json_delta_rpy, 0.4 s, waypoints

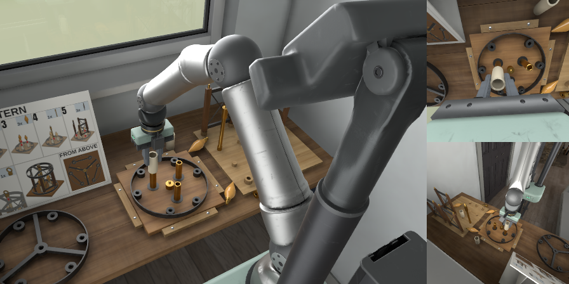R 547 85 900, 0 0 -100, 0 -100 0, 28. Camera -203 416 1719, 60 -44 -67, -51 -85 10

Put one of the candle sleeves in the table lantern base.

{"arm": {"position": {"x": 0.0, "y": 0.1, "z": -16.9}, "grip": 0.19}}
